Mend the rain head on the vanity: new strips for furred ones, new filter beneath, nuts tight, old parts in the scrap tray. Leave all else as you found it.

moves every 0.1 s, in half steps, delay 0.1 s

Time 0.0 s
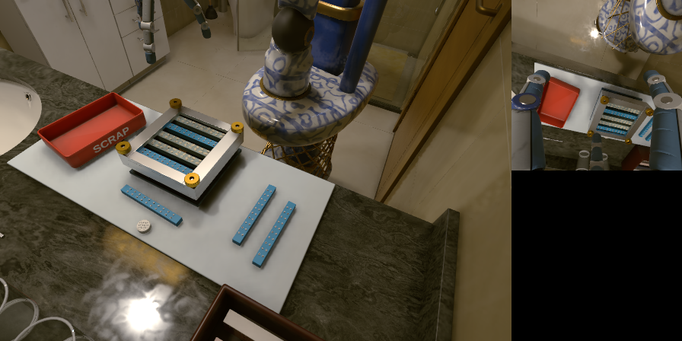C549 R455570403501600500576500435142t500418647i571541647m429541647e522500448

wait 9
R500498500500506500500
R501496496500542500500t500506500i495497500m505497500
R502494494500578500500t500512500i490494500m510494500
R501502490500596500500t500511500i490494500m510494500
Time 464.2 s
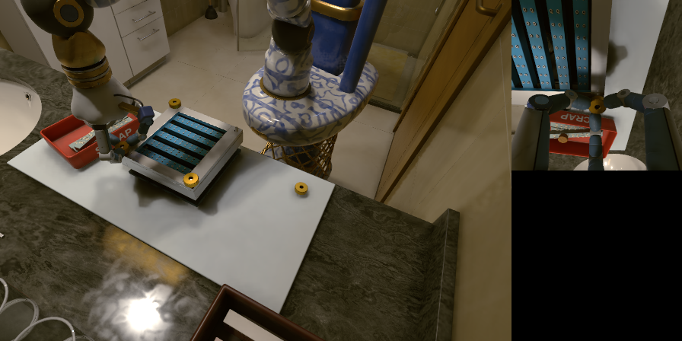C549 R439599351500600500412500453020t500482632i518509631m485506632e497518404

R499500496498620501500
R499502496498620501500
R499502498500622500500
R497502497500622500500
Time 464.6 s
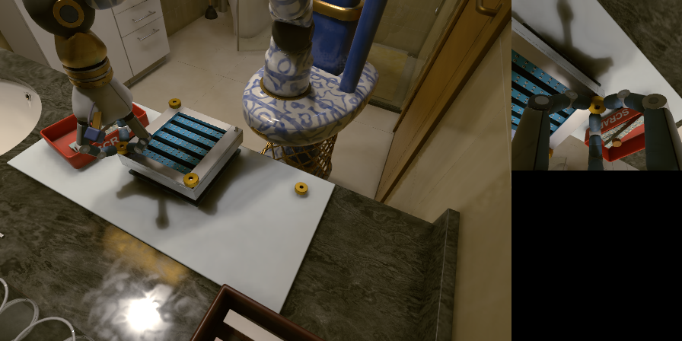C549 R439599351500600500413500549020t500482632i517509631m484506632e501519400

R497502497500620500500
R496502499498620501500t500509495i491495494
R496502499499622502500
R498502501500622500500e520518475
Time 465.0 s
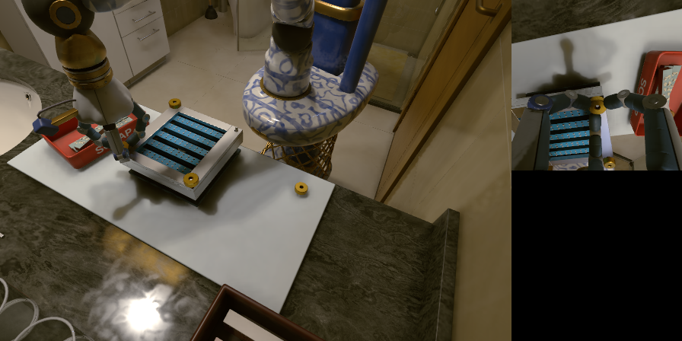C549 R439599351500600500483500599020t500482632i517509631m484507632e505521396

R498502501500622500500
R497502503500614500500
R497502503500572500500
hold
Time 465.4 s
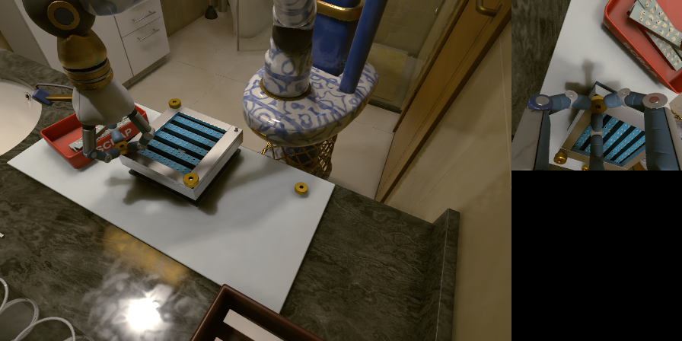C549 R439599350500600500556500583021t500482632i519508632m486508632e508524392

Rt500508495i487498494
hold
Rt500506497i491498496m508493494
Rt500502499i497500499m503498498
Rt500499500i501500500m500501500
Rt500499500i501501500m499501500
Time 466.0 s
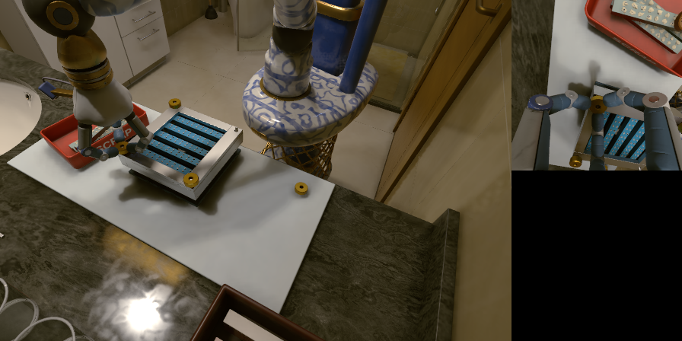C549 R439599350500600500565500576021t500482632i519507632m486509632e508524392

Rt500498500i502501500m499501500
R497502503500500500500t500498500i502502500m498501500
Rt500494500i505504500m494503500
Rt500492500i504504500m492504499
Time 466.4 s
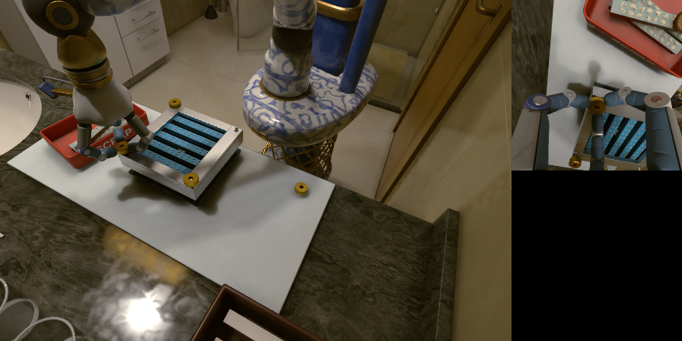C549 R439599351500600500565500576026t500480632i521508632m484511633e508524392

Rt500495501i501503501m493503500
Ri499502501m497501500
R502496499500496500500
R513478498500480500500i500501500
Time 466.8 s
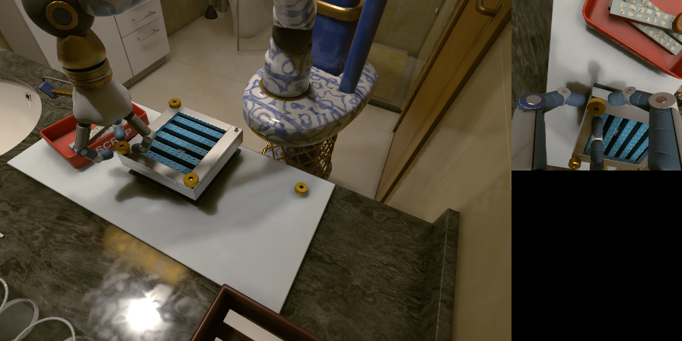C549 R439599351500600500565500576038t500473633i524512632m476514632e508524392

R528462498500456500500i500501500
R557470496500424500500
R584488492502400501500
R597496490502388501500
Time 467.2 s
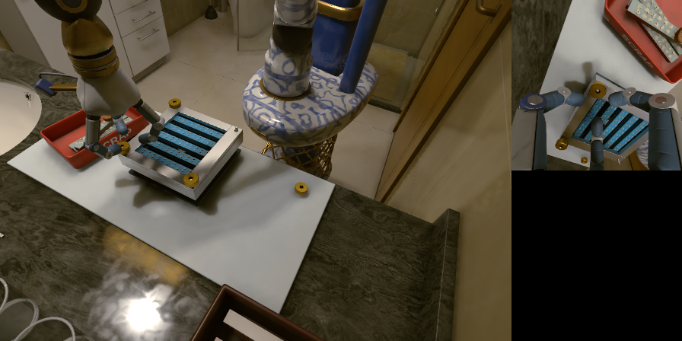C549 R448594350500600499529501596038t500473633i523513633m477514632e514517399

R597500490501386498500
R595502491501386498500
R597502490501386498500
R599504490502386499500
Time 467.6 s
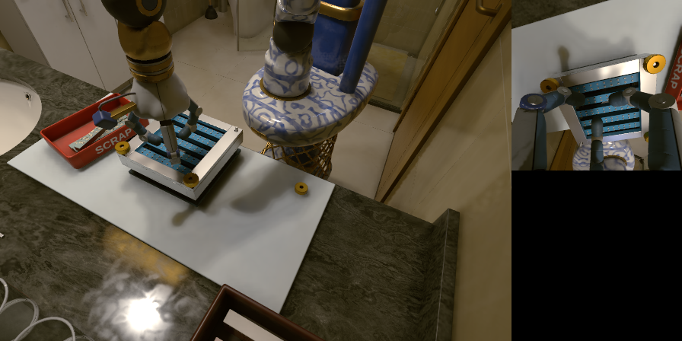C549 R468594348500600500448500585038t500473633i523513633m477514632e520510409

R597508492502386501500
R595514491500386500500
R595518491501386498500
R593524490501386498500
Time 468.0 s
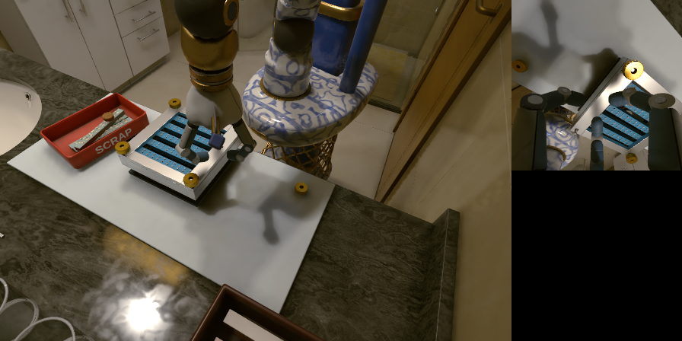C549 R486596346499600500404499528038t500473633i523513633m477514632e523507414

R593528490501386498500
R593532490501386498500
R591534490500388500500
R586534492500392500500
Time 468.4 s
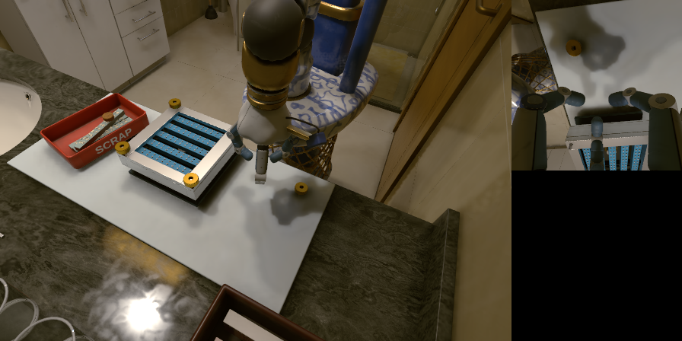C549 R506602344500600500416500446038t500473633i523513633m477514632e525507416

R577532494501400498500e516504488
R556530494501420498500
R537528496501442498500
R515518498500468500500
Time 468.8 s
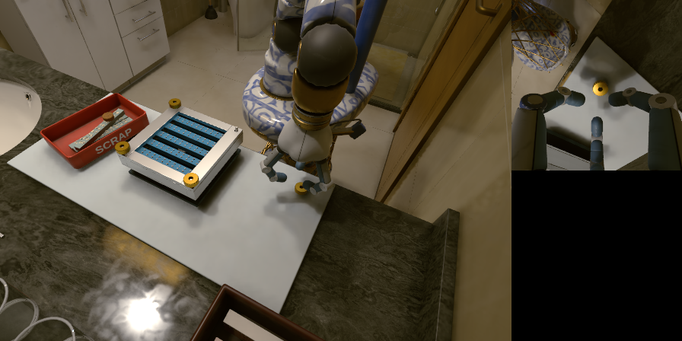C549 R523609342500600501477501403038t500473633i523513633m477514632e528508413

hold
hold
R499498502
hold
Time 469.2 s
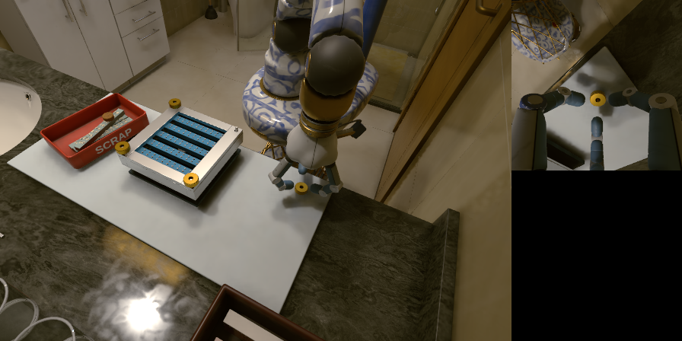C549 R524611342500600501486501401038t500473633i523513633m477514632e528508412

R502500501499500498500
R502504501
R502514501
R502522501
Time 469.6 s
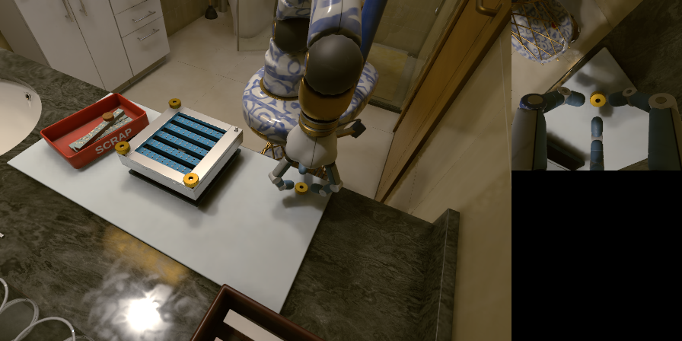C549 R525612342501600500486500401038t500473633i523513633m477514632e528508412

R500524500
R500522500
R500514500
hold
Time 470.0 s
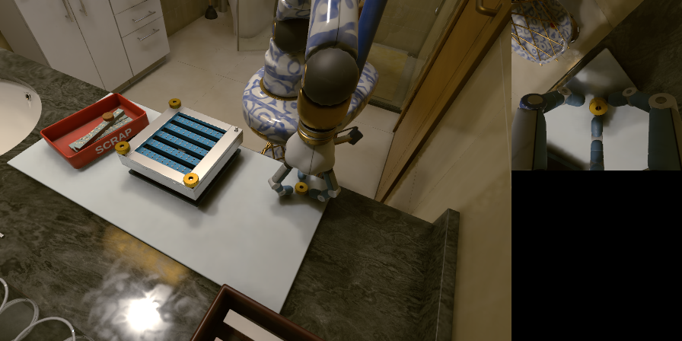C549 R525617342501600500486500401038t500473633i523513633m477514632e528509410

hold
Rt500503500i498499500m502498500
Rt500505500i496498500m504497500
Ri496498500
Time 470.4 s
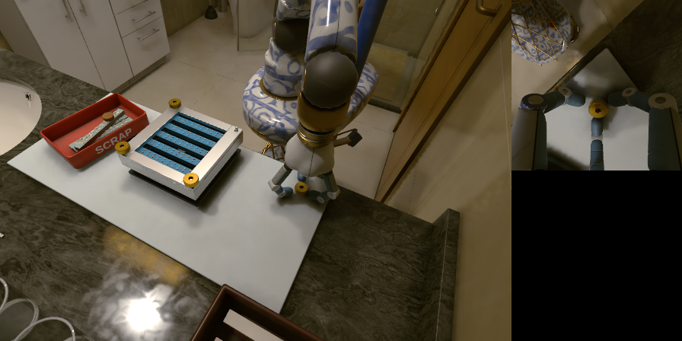C549 R525617342501600500486500401036t500475633i522513633m477513632e528509410

Rt500504500i496497500m504498500
Rt500503500i496497500m504498500
Rt500503500i496497500m504498500
Rt500503500i495498500m504498500
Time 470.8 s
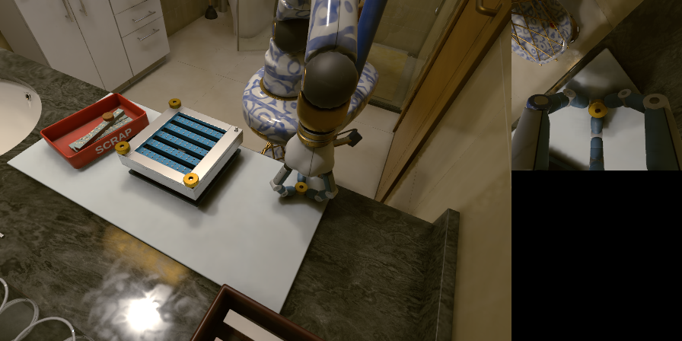C549 R525617342501600500486500401025t500480633i518510633m482510633e528509410

Rt500504500i500501500m499500500
Rt500500499i498500499m501499499
Rt500501498i495498497m505498497
Rt500502497i493495496m508496496
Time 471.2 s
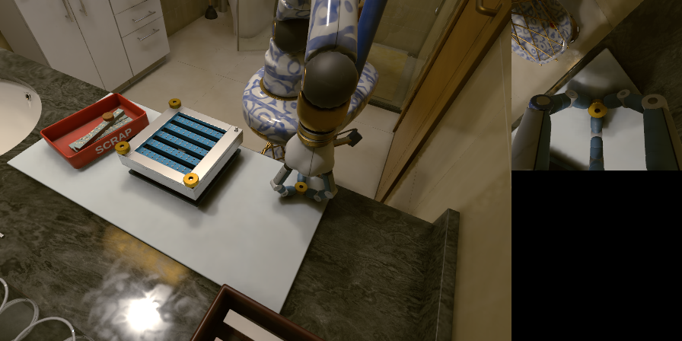C549 R525617342501600500486500401023t500481633i516509633m482510633e528509410

Ri494496496
Rm506497497
Ri494498497
hold
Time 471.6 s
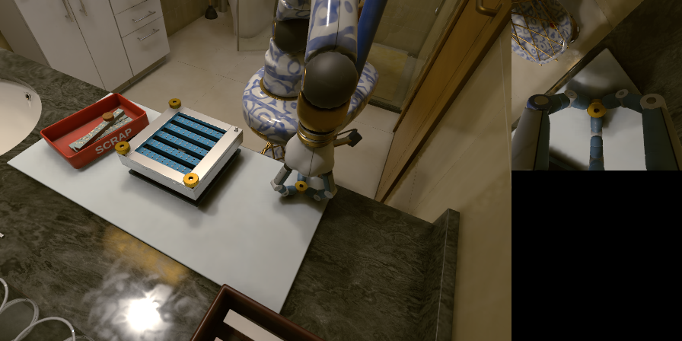C549 R525617342501600500486500401021t500481632i516508632m484509632e528509410

hold
R492478506500466500500
R481458513500432500500
R468452524499408502500
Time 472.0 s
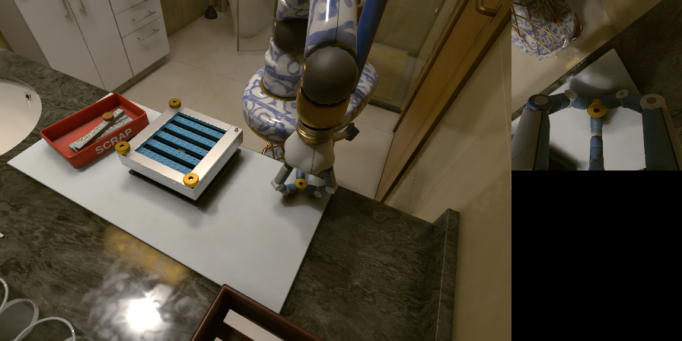C549 R524614343501600500502500400021t500481632i516508632m484509632e528509411

R457456531499394502500
R450458535499388502500
R449460537501388502500
R450462535501388502500
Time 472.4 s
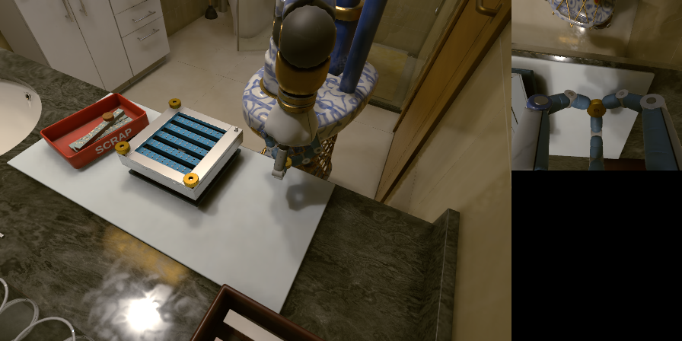C549 R514605350500600499571499430021t500481632i516508632m484509632e523505421

R450462535502386501500
R447464538502386501500
R447468538501386502500
R446474540501388502500
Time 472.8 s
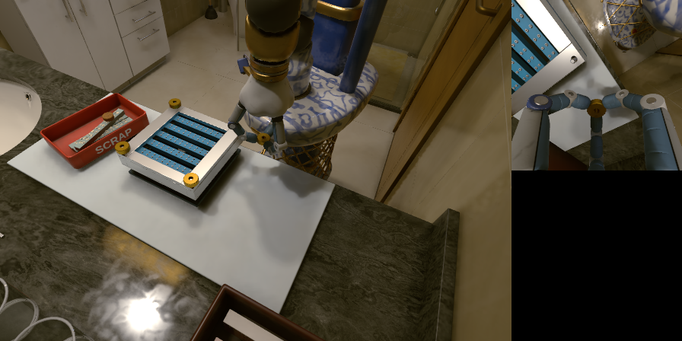C549 R504597358501600500600500505021t500481632i516508632m484509632e521502429

R447478538501390502500
R452486534499406502500
R463492526500426500500
R479496515502458501500
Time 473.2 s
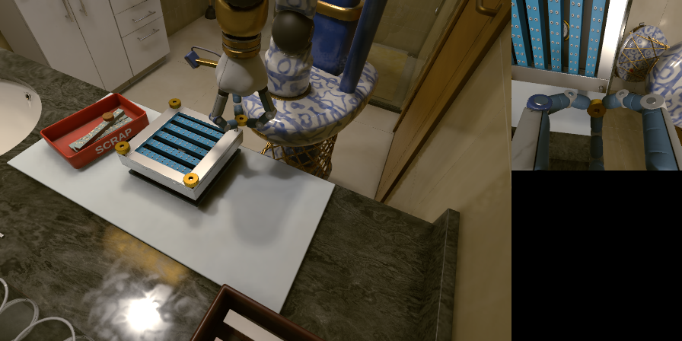C549 R493593365500600499571500571021t500481632i516508632m484509632e520501436

R493498504
hold
hold
R501502502
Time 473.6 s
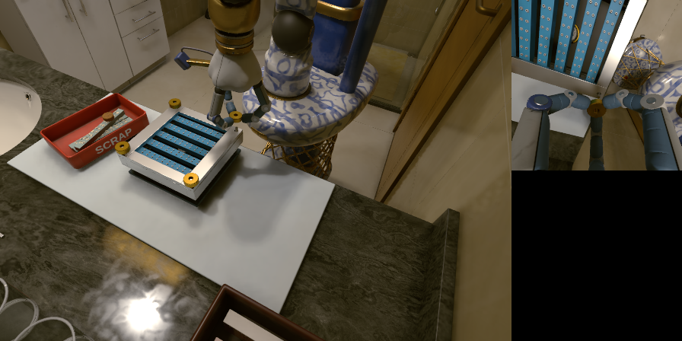C549 R491593366500600500562500579021t500481632i516508632m484509632e520501436

R503504505
R503512503
R502520501
R500524500
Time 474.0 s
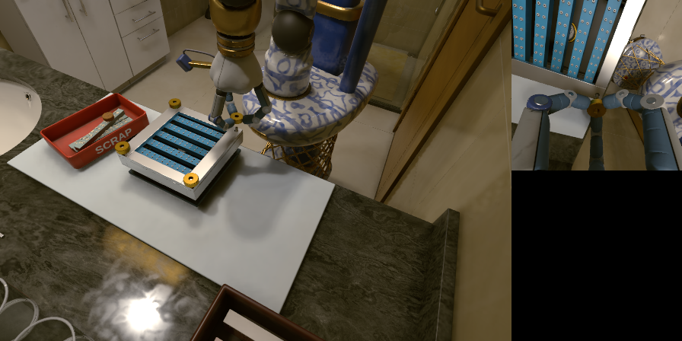C549 R492595367500600500562500579021t500481632i516508632m484509632e520501436

R499522502
R500516500
R500510500500508500500
R500504500500548500500
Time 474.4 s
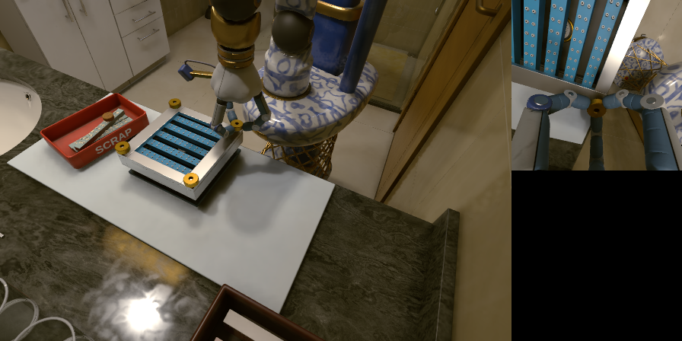C549 R492599367500600500562500578021t500481632i516508632m484509632e520501435

R502502499498594499500
R502500499498616499500
R502500499500620500500
R501500498500622500500
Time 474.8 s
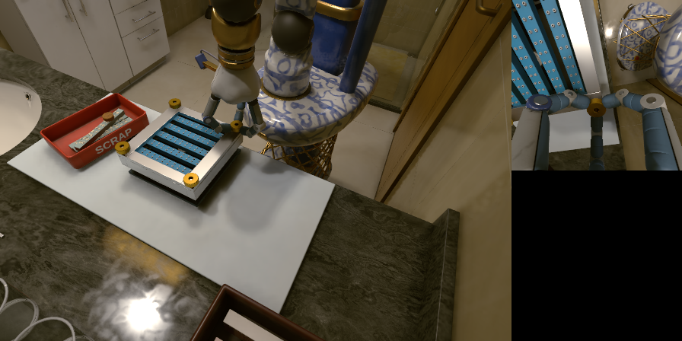C549 R492599367500600500597500523021t500481632i517507632m485509632e520501435

R501500498500622500500
R501500496498622499500
R501500496498622499500
R501500498498622499500
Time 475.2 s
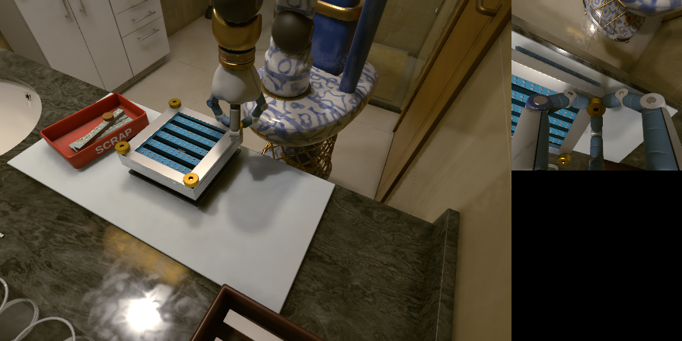C549 R492599367499600500571500430021t500480632i517507632m485509632e520501435

R501500498501622498500
R501500498499622498500
R499500498498620499500
R499500498500620500500t500503499
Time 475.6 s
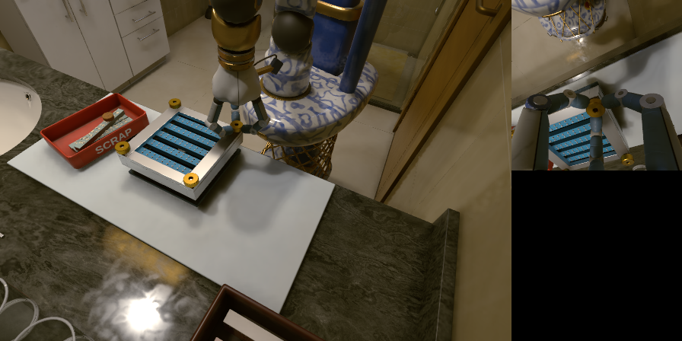C549 R492599367500600500501500400021t500480632i516507632m484508632e520501434

R499500498501622498500
R499500498498622499500
R499500498498622499500
R500500500498622499500
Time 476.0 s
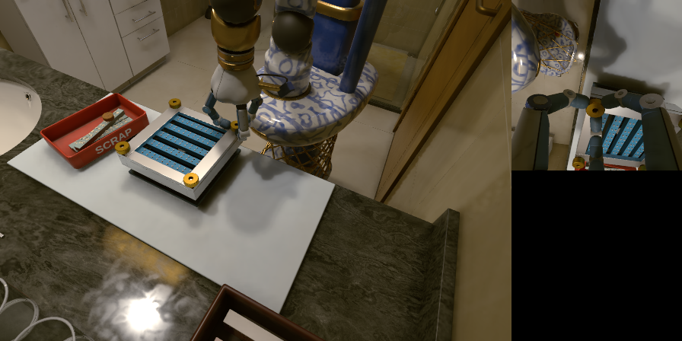C549 R492599367499600500416499445021t500480632i516507632m484508632e520501434

R500500500498622499500
R500500500500622500500
R498500499501622498500
R500500500499622498500
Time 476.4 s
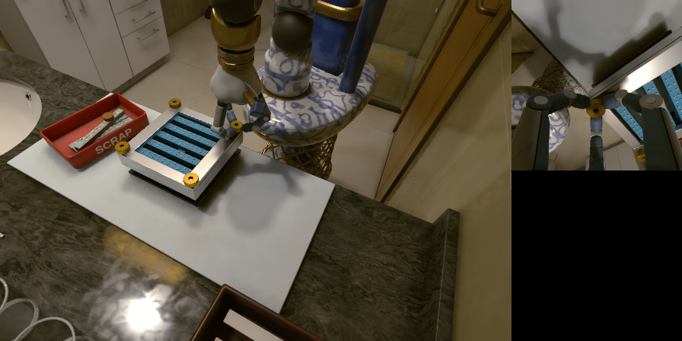C549 R491599367499600500402499520021t500481632i516507632m484509632e520501434

R500500500498622499500t500503499m505496497
R500500500500620500500
R500500500500620500500
R500500500498622499500
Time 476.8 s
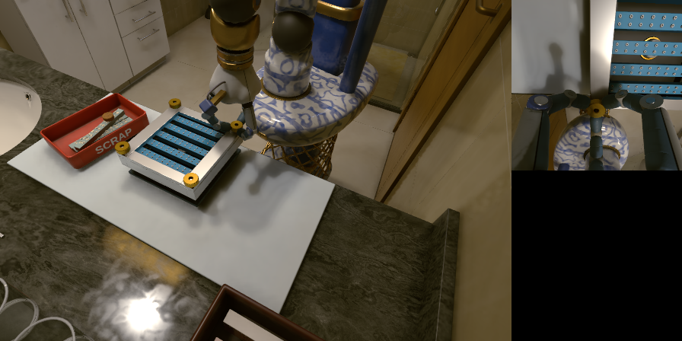C549 R491599367500600500454500589021t500481632i516508632m483509632e520501434

R502500501498614499500
R502500499500572500500
R501500498500528500500
hold
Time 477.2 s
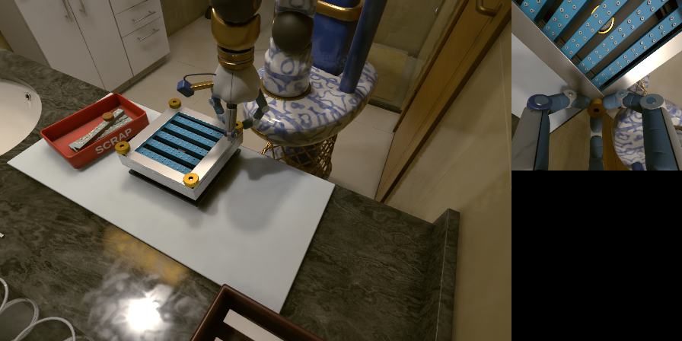C549 R492600367500600500517500598021t500481632i516508632m484509632e521501434

hold
R500502500502494501500t500502499i496498497m504497497
R500500500502482501500t500501500i498499499m501499499
R501500498500444500500t500499500i501500500m499500500
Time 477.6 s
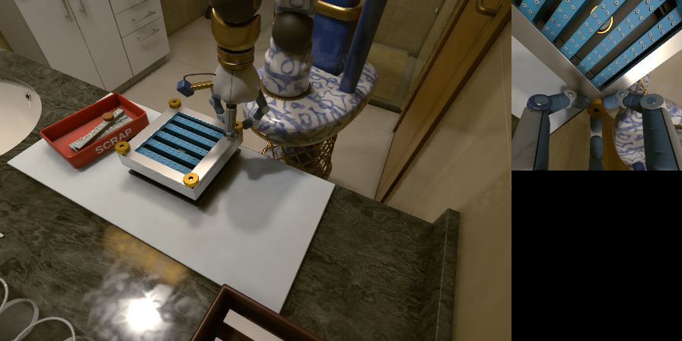C549 R492600367500600500515500599021t500481632i516508632m483508632e521501434

R501500498500404500500t500498500i501501500m499501500
R500500500502382501500t500498500i502500500m499501500
R500500500502378501500t500497500i502500500m498502500
R500500500500378500500t500495500i505503500m495503500
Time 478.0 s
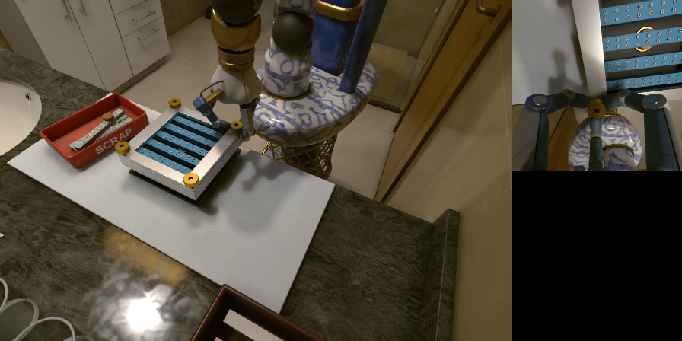C549 R492600367500600500448500585026t500479633i518509633m481509632e520501434

R500500500500378500500t500494500i506504500m495504500
R500500500500378500500
R500498500500378500500i502502500
R500498500502378501500
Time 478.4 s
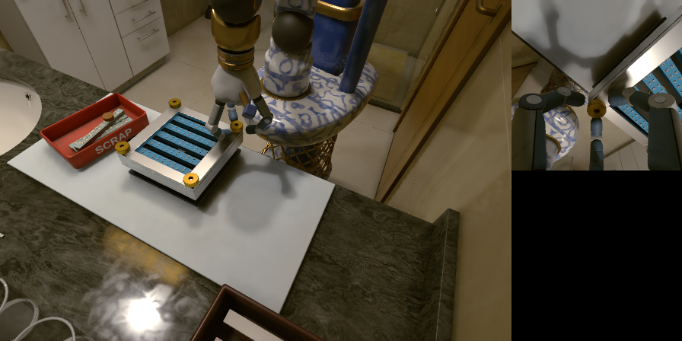C549 R492600367500600500400500502038t500473633i524513633m477513632e520501434

R500498500501378502500
R500500500500378500500
R500500500500378500500
R498500499502380501500
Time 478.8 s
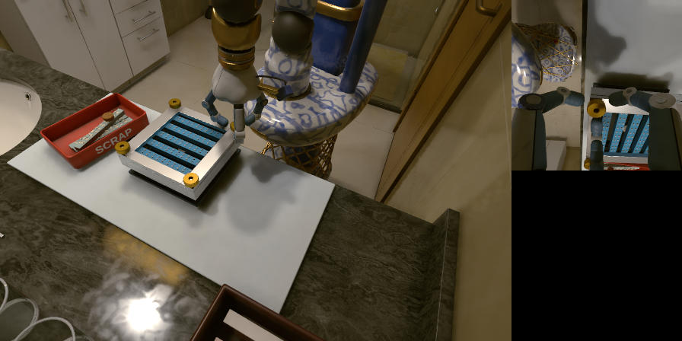C549 R492599367500600500428500431039t500472633i524513633m476514632e520501435

R500500500502380501500
R500498500500378500500
R500498500500378500500
R500500500501378502500
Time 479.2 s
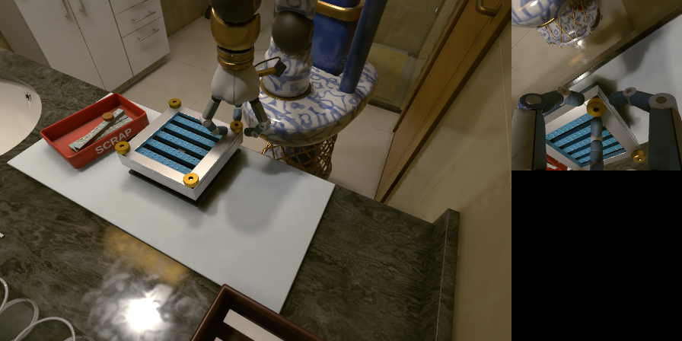C549 R492599367500600500520500402039t500472633i524513633m476514632e520501435

R500500500501378502500
R500498500502378501500
R500498500500378500500
R500500500500378500500
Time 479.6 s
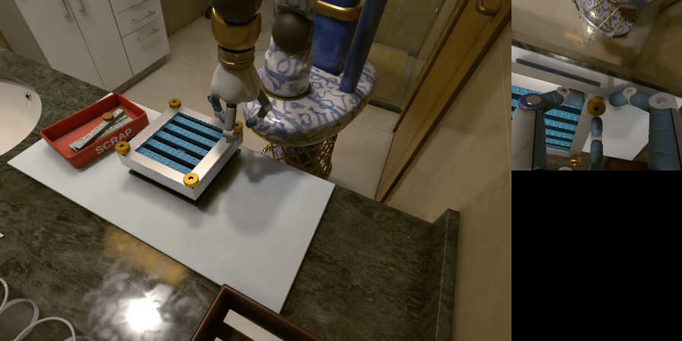C549 R492599367500600500583500444039t500472633i524513633m476514632e519501435

R500500500502380501500
R501500498501380502500
R500500500499386502500
R499498502500428500500
